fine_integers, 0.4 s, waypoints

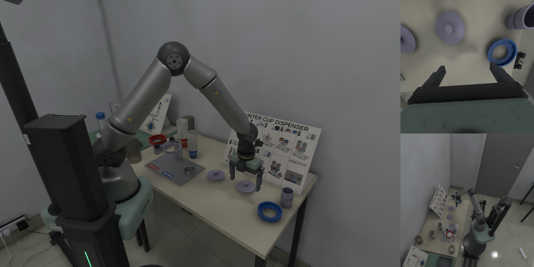R 200 -461 108, 0 0 -100, -51 -86 0, 108. Base. Camera -568 -453 700, 88 19 -44, 19 -98 -5
19989,-46121,10761,-30279,8217,-15,10756,0,0,0

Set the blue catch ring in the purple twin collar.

15420,-54515,7234,-30333,8252,-40,10756,-3,-9,1
